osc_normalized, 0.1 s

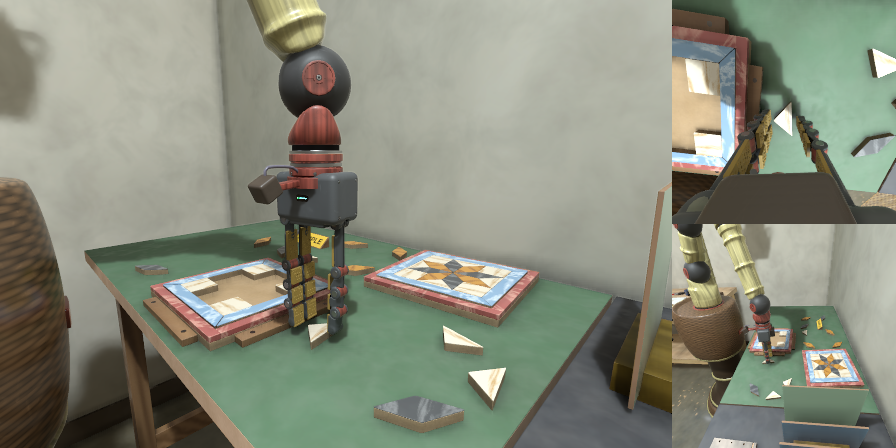R 455 -245 856, 0 0 -100, 25 -97 0, 41. Camera 206 -588 1059, 62 76 -20, 77 -63 0

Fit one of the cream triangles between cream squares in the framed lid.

[-0.002, 0.003, -0.015, 0.000, 0.000, 0.000, 0.39]
